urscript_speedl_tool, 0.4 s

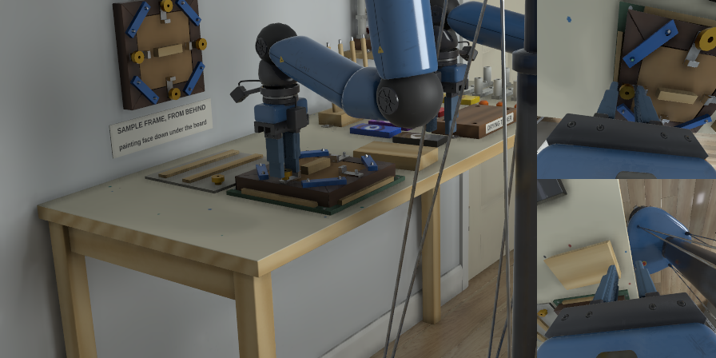R 316 415 1723, 0 100 0, 77 0 -64, 32. L 3 437 1562, 0 100 0, 66 0 75, 31. Base. Camera 500, -2 28 96, 100 6 0

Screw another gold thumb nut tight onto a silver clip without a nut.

speedl(in_tool([0.000, 0.000, 0.000, 0.00, 0.00, 0.00]), a=5) # right
rq_move(168) # right
speedl(in_tool([0.000, 0.000, -0.010, 0.00, 0.00, -1.62]), a=5) # left
rq_move(171) # left
set_base([0.000, 0.000, 0.000])
